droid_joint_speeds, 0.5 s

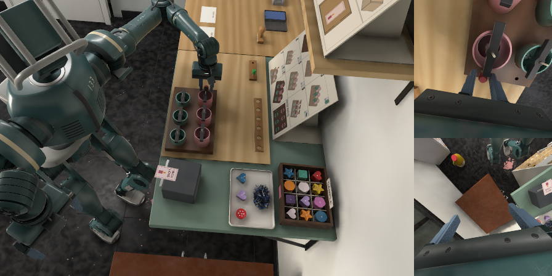R joints -8 131 34 99 -45 101 -151, 356 -322 317, 0 0 -100, 0 100 0, 110. L joints 90 90 -86 120 -88 94 -35, 339 408 61, 0 0 -100, -91 -42 0, 30. Torso joints 370. Base. Camera 719 -362 1031, -23 49 -84, 88 48 4

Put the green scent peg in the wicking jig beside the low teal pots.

[0.00, 0.00, 0.00, 0.00, 0.00, 0.00, 0.00, 0.00, 0.08, -0.05, 0.13, -0.18, 0.07, 0.19, -0.12, 0.70, 0.000, 0.000, 0.000, 0.000]
